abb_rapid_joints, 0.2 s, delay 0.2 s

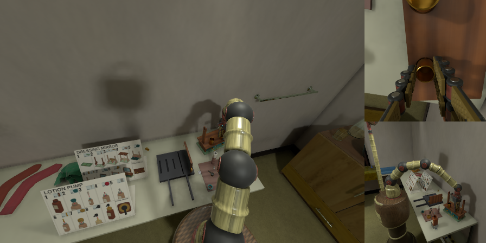R joints 49 44 26 61 -2 46 48, 509 -559 123, 0 -5 -100, 99 -10 1, 26. Torso joints 318. Base. Head -33 43. Camera 48 138 1016, 61 -40 -69, -55 -84 0
MoveAbsJ [48.9,44.4,26.0,60.7,-2.2,46.4,48.4], vmax, fine, tool0;
g_MoveTo 26.4;
Set_torso [318.5];
Set_base [0.0,0.0,0.0];
Set_head [-33.2,42.9];

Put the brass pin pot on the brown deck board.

MoveAbsJ [48.9,45.2,26.0,60.3,-2.3,46.1,48.5], vmax, fine, tool0;
g_MoveTo 0.1;
Set_base [-0.1,-0.2,0.0];
